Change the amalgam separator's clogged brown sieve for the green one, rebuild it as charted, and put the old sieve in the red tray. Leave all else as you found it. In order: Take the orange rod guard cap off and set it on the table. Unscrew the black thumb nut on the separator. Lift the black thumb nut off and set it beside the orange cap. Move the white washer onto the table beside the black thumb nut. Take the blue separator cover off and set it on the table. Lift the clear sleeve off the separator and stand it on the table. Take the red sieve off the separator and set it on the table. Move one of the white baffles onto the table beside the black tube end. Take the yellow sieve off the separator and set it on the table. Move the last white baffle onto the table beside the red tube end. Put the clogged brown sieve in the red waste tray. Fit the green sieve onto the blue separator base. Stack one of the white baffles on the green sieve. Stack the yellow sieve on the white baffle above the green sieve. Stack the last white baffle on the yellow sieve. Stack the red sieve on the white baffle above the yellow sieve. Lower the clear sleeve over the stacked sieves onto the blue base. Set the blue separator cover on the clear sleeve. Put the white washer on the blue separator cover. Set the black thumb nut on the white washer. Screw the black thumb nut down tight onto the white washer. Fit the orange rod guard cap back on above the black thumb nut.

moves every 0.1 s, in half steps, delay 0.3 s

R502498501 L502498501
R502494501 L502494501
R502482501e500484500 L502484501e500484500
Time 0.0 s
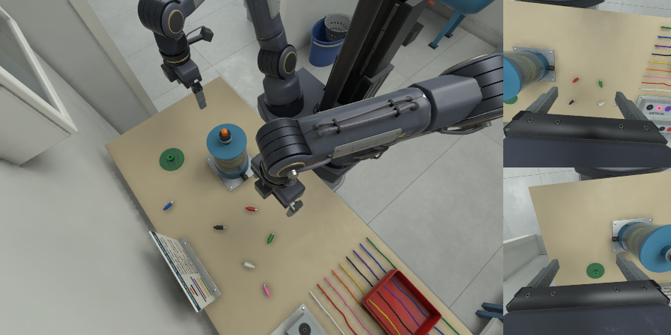C567 R451638369500600500562500421110e493577436 L508638292500600500562500421110e583577314

R502468501e500466500 L502468501e500466500
R502454501e500456500 L502454501e500456500
R502446501e500458500 L502446501e500458500
R503450500e500460500 L502452501e500460500
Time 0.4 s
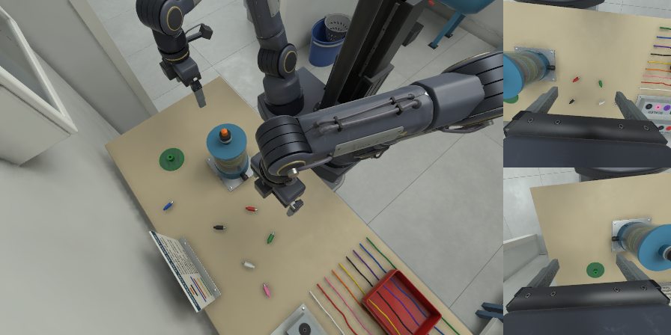C567 R451636369500600500562500421110e493576436 L508635292500600500562500421110e583575314

R503460500e500460500 L502460501e500460500
R502460501e500458500 L502458501e500458500
R500460503e500460500 L502458501e500460500
R502458501e500460500 L502458501e500460500
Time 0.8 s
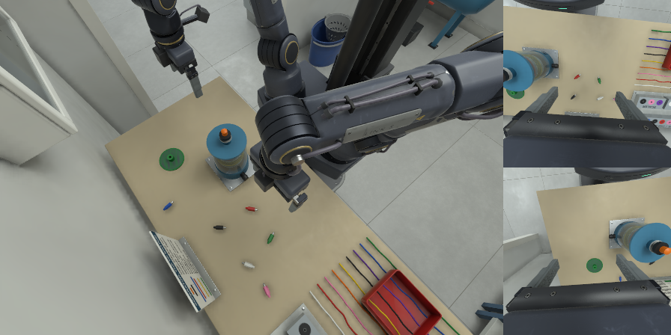C567 R451625369500600500562500421110e493567436 L508625292500600500562500421110e583566314

R502458501e500458500 L502458501e500458500
R503464502e500458500 L502466501e500458500
R503480502e500468500 L502480501e498468499
hold
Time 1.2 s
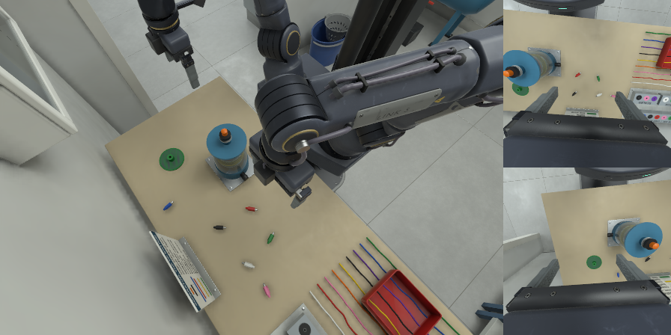C567 R451616369500600500562500421110e493558436 L508616292500600500562500421110e583557314

hold
hold
hold
hold
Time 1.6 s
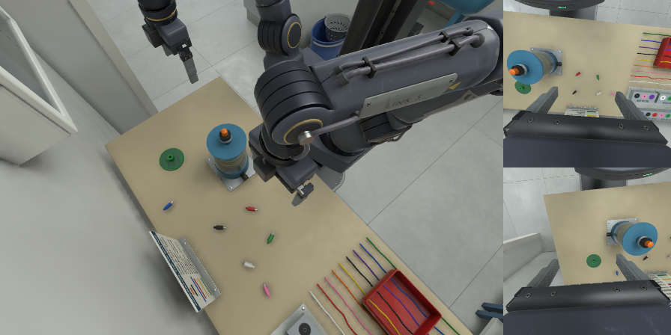C567 R451613369500600500562500421110e493551436 L508613292500600500562500421110e583551314

B496502500
B486509500
L506498502 B473517500
B463523500
B461524500
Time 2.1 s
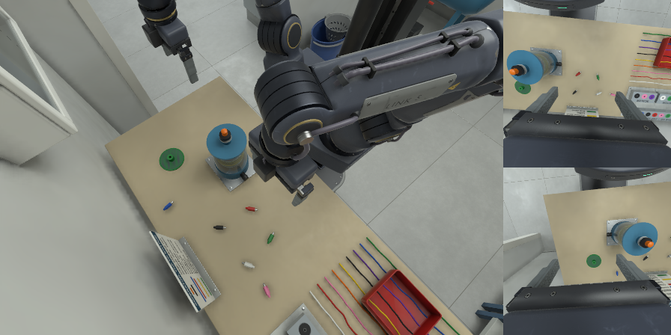C567 R451613369500600500562500421110e493551436 L508613292500600500562500421110e584551314

B466521500
R494502498 B478514500
hold
hold
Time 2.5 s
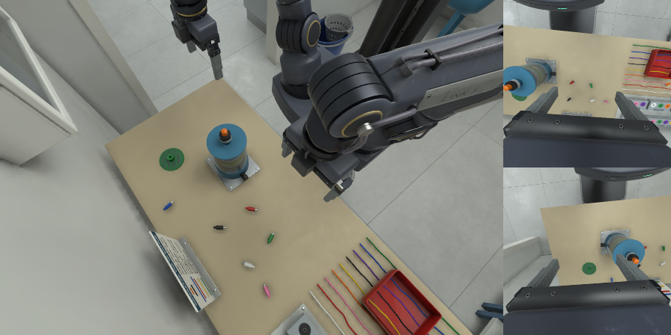C567 R469612372500600500562500421110e510551438 L526612294500600500562500421110e601551316

hold
hold
hold
hold
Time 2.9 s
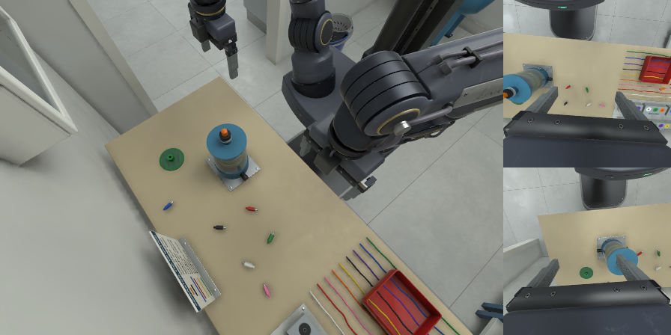C567 R475613372500600500562500421110e516551438 L532613294500600500562500421110e607551316

hold
hold
R503504482500492500460 L500506503495496504460
R505508459500484500460 L500516503490494510460
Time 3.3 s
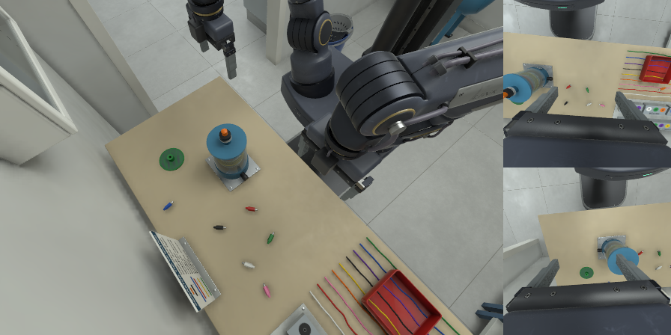C567 R475613372500600500562500421110e516551438 L532613295500600500562500421110e607551316

R507514433500476500460 L498528503484490515460
R510520415500468500500 L498534503480486517500
R508522407499464502460 L498538503476484520460
R508522407499464502460 L499538504475484521460
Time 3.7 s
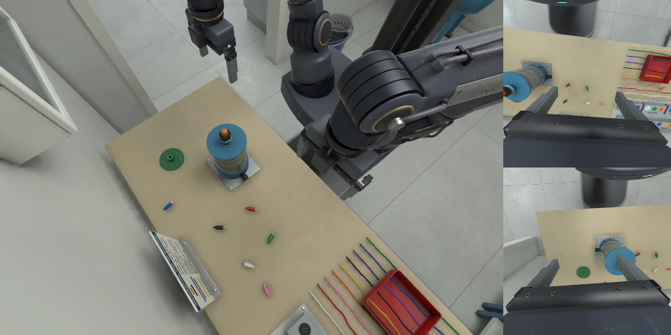C567 R475614367500600500566500425110e514552435 L531615295497600497564499423110e609551317

R510522408500464500463 L498538506476484522470
R508522417500468500500 L498538506477484521500
R505526442497478500500 L498538506475484521500
R504530471497488500500 L498536506475484521500
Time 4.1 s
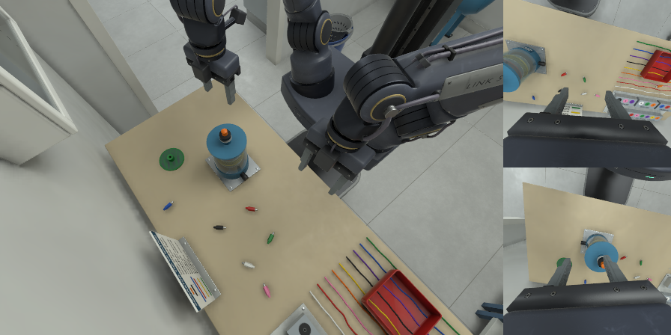C567 R476619348500600500583500444054e505554420 L530623295484596478572496431070e616551320

R503518492 L498536506476484522500
L498536506477484521500
L499528504483488517500
L500518503489492512500
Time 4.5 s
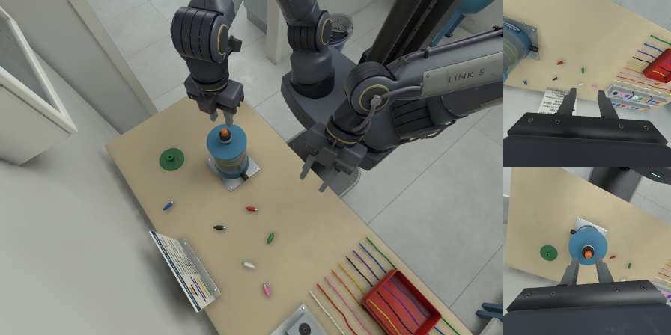C567 R477624335500600500591500460032e501558409 L530631296474587459580497441040e618551321

hold
L500502503499498502500
hold
L502498501
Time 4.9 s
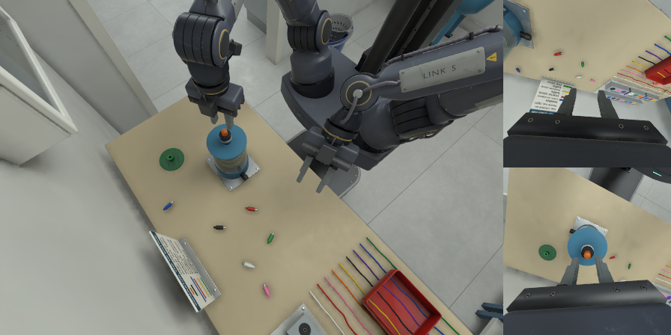C567 R477625334500600500592500460032e501558409 L529638297467577446586500448040e614551320

hold
R502500501
L503498502
hold
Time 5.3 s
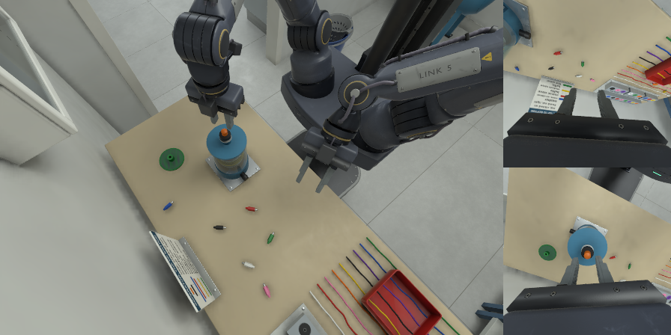C567 R477625334500600500592500460032e501558409 L529638297467577445586500449040e613551320

L503498502
hold
hold
R502510501
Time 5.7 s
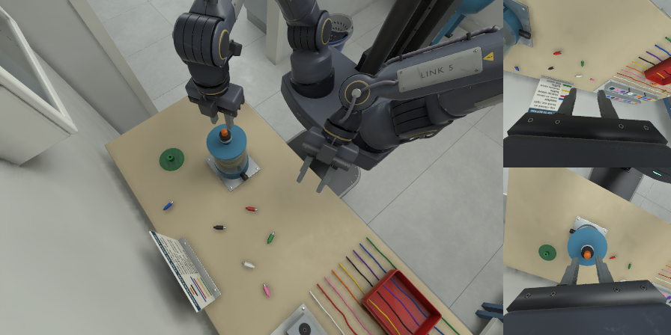C567 R477625334500600500592500460032e501558409 L530638297467577445586500449040e614551320

R500522500
R500530500
R500532500
R500532500
R501526498
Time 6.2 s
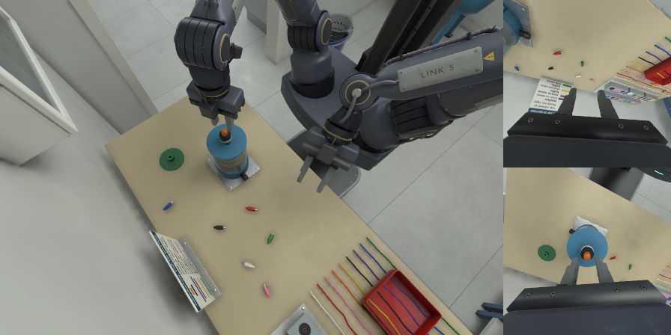C567 R477627334500600500592500460032e500558408 L530638297467577445586500449040e614551320

R503514500
R502504501
hold
R500498503500500500468
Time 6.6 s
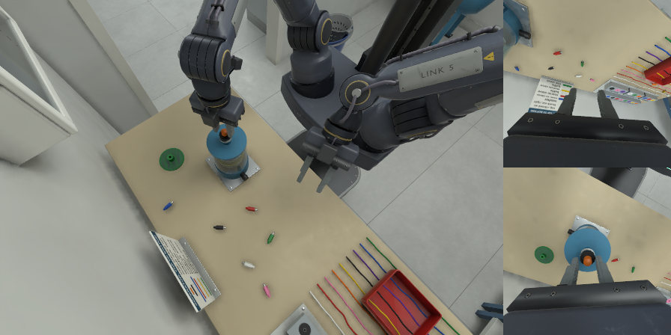C567 R477635334500600500592500460032e499559407 L530638297467577445586500449040e614551320

hold
hold
hold
hold
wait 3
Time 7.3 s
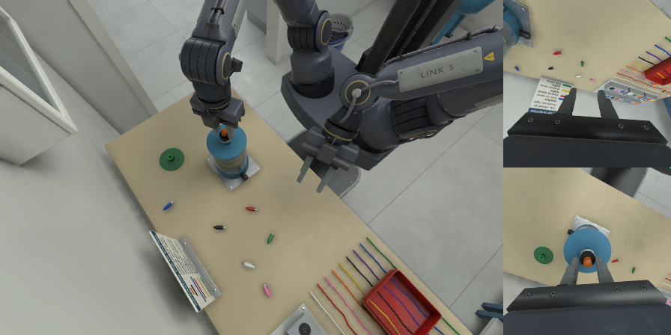C567 R477635334500600500592500460032e499559407 L530638297467577445586500449040e614551320

hold
hold
hold
R502498501
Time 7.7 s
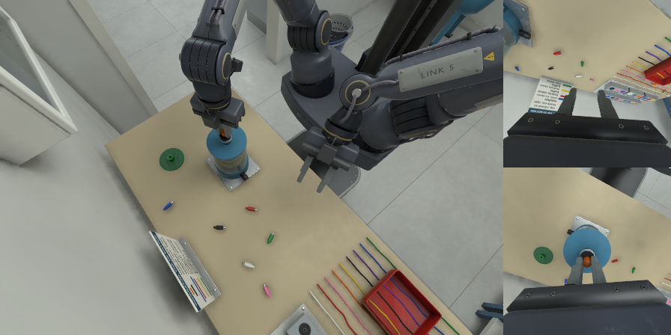C567 R477635334500600500592500460015e499559407 L530638297467577445586500449040e614551320

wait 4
R503496502
hold
hold
R503486502
R503474502
R502466504
R500470503
R500472500
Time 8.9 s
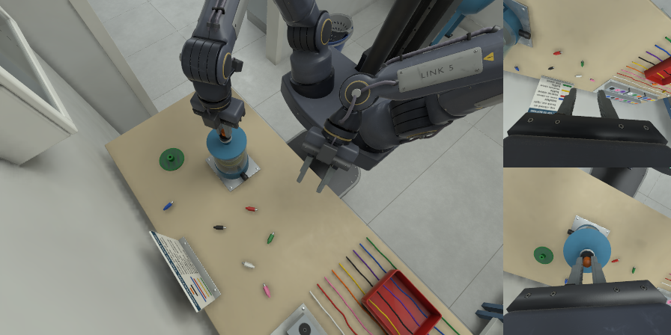C567 R477635334500600500592500460015e499559407 L530638297467577445586500449040e614551320

R502474501
R502484501
hold
hold
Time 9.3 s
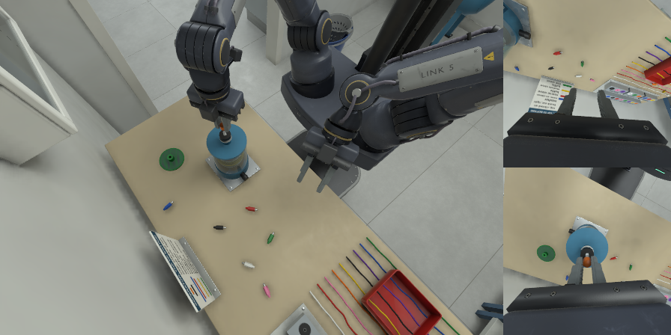C567 R477628334500600500592500460015e500558408 L530638297467577445586500449040e614551320

hold
hold
R500500524
R498504553
R496506584
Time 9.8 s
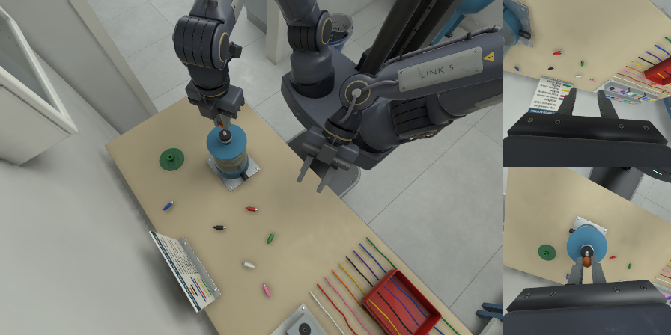C567 R477626334500600500592500460015e501558408 L530638297467577445586500449040e614551320

R493512601
R493524609
R493536604
R495550595
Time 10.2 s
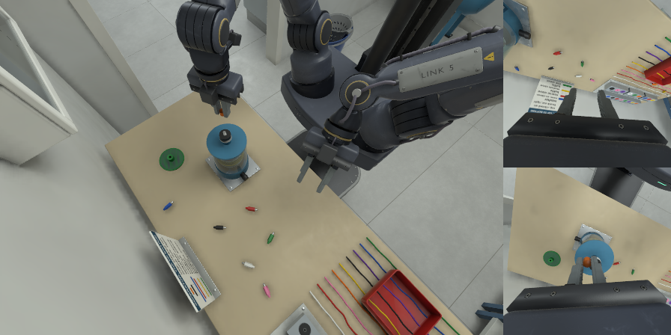C567 R477627344500600500592500460015e503556417 L530638297467577445586500449040e614551320

R496566591
R496578576
R497586565
R498594558
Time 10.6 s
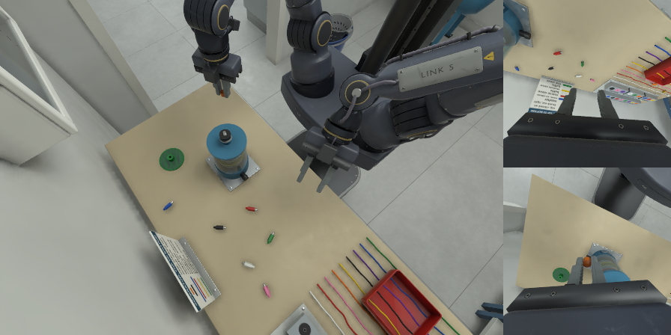C567 R475637368500600500592500460015e510553432 L530638297467577445586500449040e614551320

R498596553 L502498501
R498600550
R498598543
R500596530
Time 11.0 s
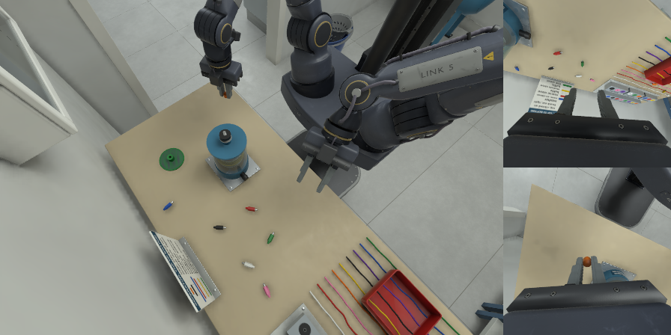C567 R474657382500600500592500460015e510553436 L530638297467577445586500449040e614551320

R501590518
R500564507
R502542501500498500517
R503516500
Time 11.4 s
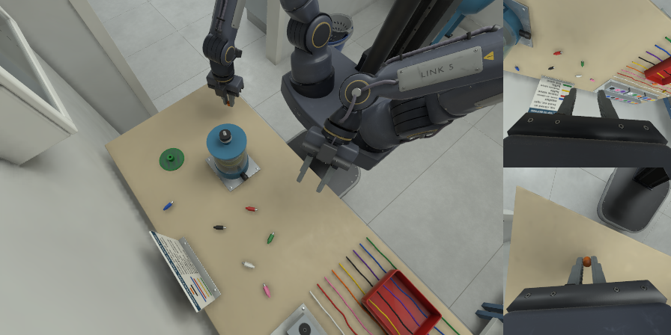C567 R473679390500600500592500460015e501557431 L529638297467577445586500449040e614551320

R502502501
hold
hold
hold
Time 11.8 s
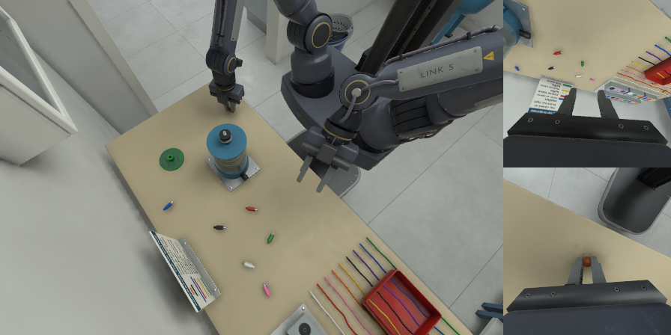C567 R473686391501600500592499461015e494561426 L529638297467577445586500449040e614551320

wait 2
R503476500499502502500
R502450497499504502516
R503424492500512500500
R502408484500522500500
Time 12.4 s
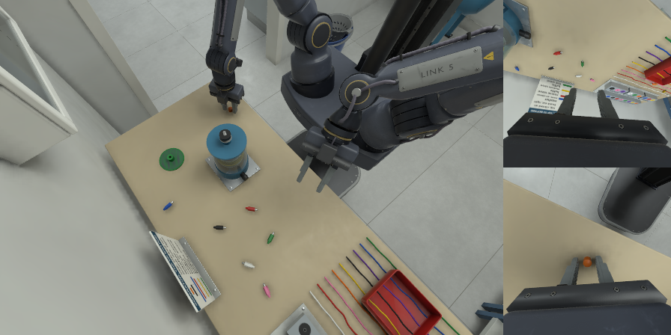C567 R473686391500600500592500461032e494561426 L529638297467577445586500449040e614551320

R503406475500532500500
R504412471501536498500
R504414471501538498500
R504412471500538500500
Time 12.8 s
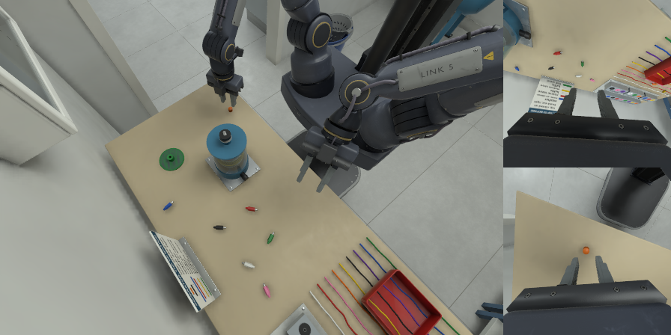C567 R473672389500600500588500452032e504555433 L530638297467577445586500449040e614551320

R504414471500538500500
R504416468500538500500
R504422464500538500500
R505430456500538500500
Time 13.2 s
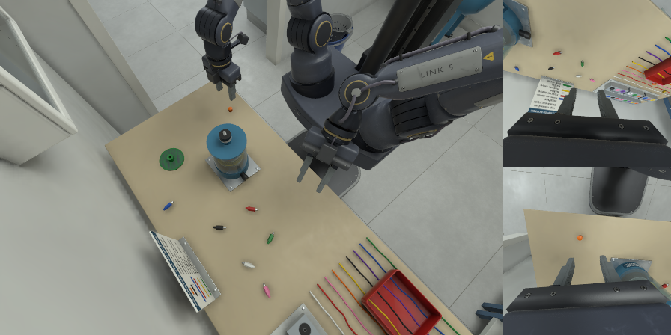C567 R474655383500600500574500433048e512552437 L529638297467577445586500449040e614551320

R506442448500538500500
R507454436500540500500
R507470423500538500500
R508480414500538500500
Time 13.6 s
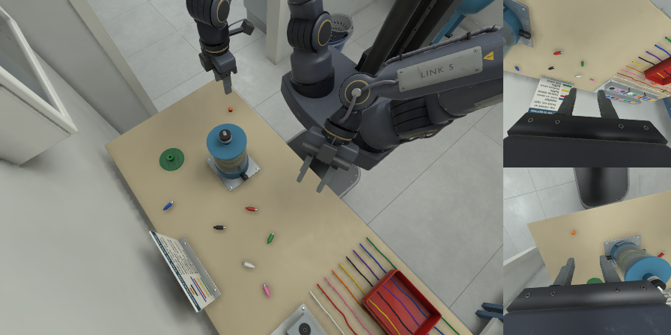C567 R474638376500600500552500414048e514552437 L529638297467577445586500449040e614551320

R508490404500538500500
R509496400500538500500
R508502407499536502500
R510508415497532500500
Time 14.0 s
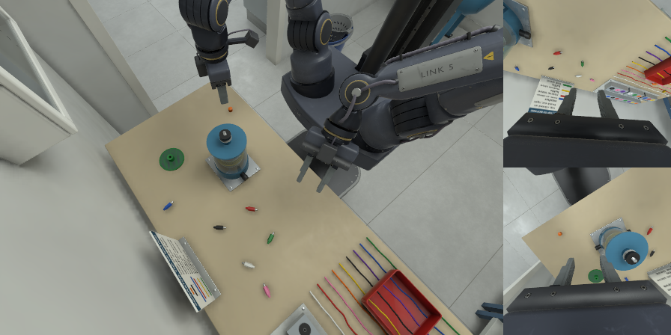C567 R475628358500600500522500402048e509553426 L529638297467577445586500449040e614551320

R506526445497520500500
R502540474500510500500
R500546493
R502538501e488508496
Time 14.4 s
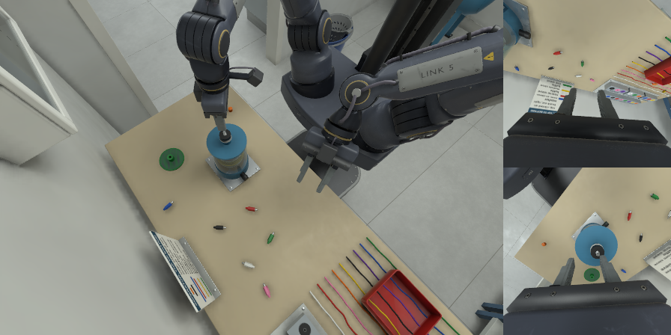C567 R477629337500600501495501400048e505556409 L530638297467577445586500449040e614551320

R502522504
hold
hold
R502498501499500502460
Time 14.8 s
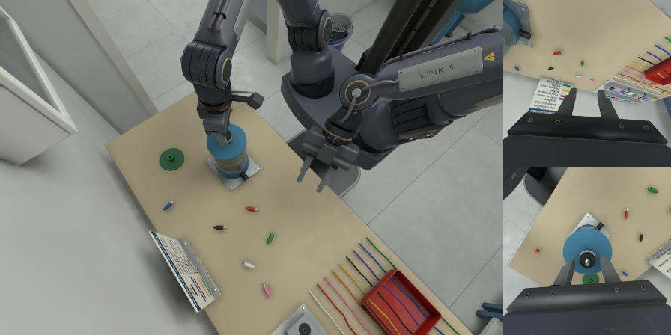C567 R477638334500600501490501400048e502558405 L530638297467577445586500449040e614551320

R502498501499500502460
R502498501500500500460
R502498501498500499462
hold
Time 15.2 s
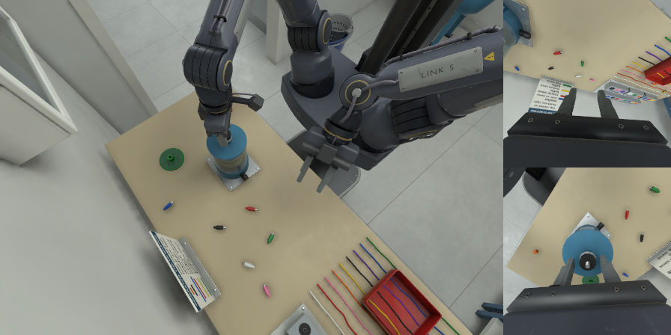C567 R477639334500600501491501400048e502558405 L530638297467577445586500449040e614551320

R500498503500500500500
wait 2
R500498503500454500500
R500498503500408500500
R500498503500388500500
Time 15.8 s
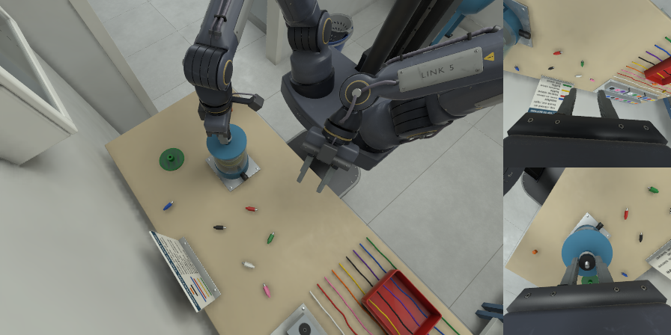C567 R477639334500600500491500400031e502558405 L530638297467577445586500449040e614551320

R500498503500388500500
R500498503500390500500
R502498501500388500500
R502498501500388500500
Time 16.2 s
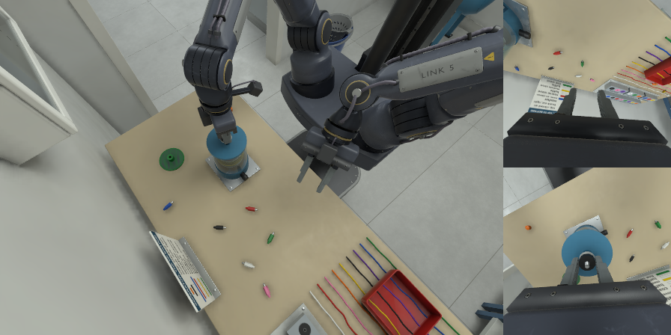C567 R477639334500600500544500410031e499559406 L530638297467577445586500449040e614551320

R502498501500388500500
R502498501500388500500e474516508
R502498501500390500500
R502498501500388500500
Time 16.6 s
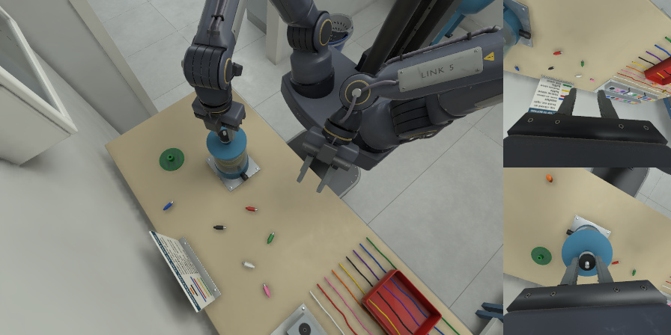C567 R477639334500600500596500471031e495562408 L530638297467577445586500449040e614551320

R502498501500390500500
R502498501500390500500
R503498502500388500500
R503498502500386500500
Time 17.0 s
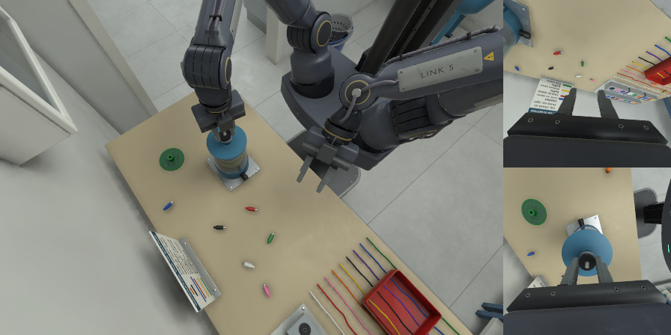C567 R477639334500600500590500543031e490565409 L529638297467577445586500449040e614551320

R503498502500388500500
R503498502500390500500e472524504
R503498502500390500500
R503498502500388500500
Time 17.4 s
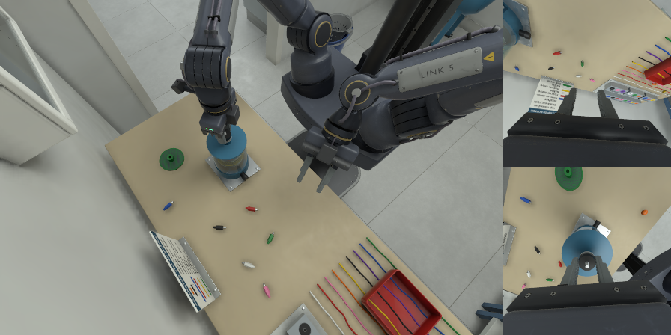C567 R477639334500600500519500598031e486568411 L529638297467577445586500449040e614551320

R503498502500394500500
R503498502500432500500
hold
R502498504500496500500
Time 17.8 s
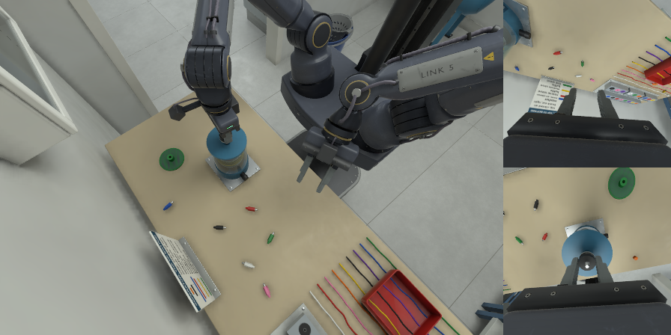C567 R477639334500600500441500581031e481572412 L529638297467577445586500449040e614551320

hold
hold
R502498504501502498510
R503498502501502498509
